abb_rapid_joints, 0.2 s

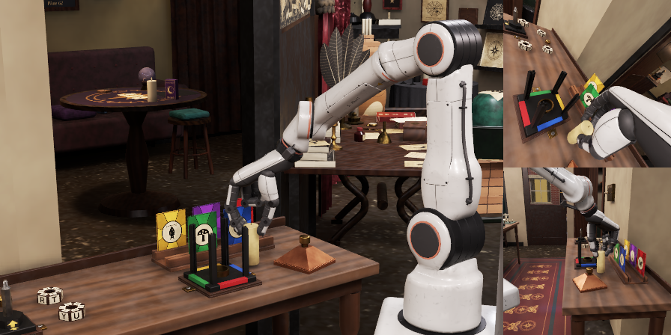R joints 37 -4 126 27 35 -66, 497 -234 98, 1 1 -100, 99 -13 0, 26, tips 22 48 176, 33 96 177, 5 94 175, -14 57 94, -30 56 85. Torso joints 414. Camera 30 1544 664, 25 -94 -22, -97 -25 -1
MoveAbsJ [37.2,-4.0,125.7,27.5,34.9,-65.8], vmax, fine, tool0;
g_MoveTo 25.7;
Set_thumb [22.1,48.1,176.1];
Set_index [32.5,96.3,177.4];
Set_middle [4.9,93.7,175.2];
Set_ring [-14.1,57.4,93.6];
Set_little [-30.5,55.7,84.5];
Set_torso [413.5];

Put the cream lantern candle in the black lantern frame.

MoveAbsJ [37.2,-7.0,122.3,20.3,40.9,-61.0], vmax, fine, tool0;
g_MoveTo 10.7;
Set_thumb [22.6,68.4,169.7];
Set_index [32.0,85.3,174.1];
Set_middle [6.2,84.3,171.8];
Set_ring [-14.1,57.6,93.6];
Set_little [-30.1,55.6,84.9];
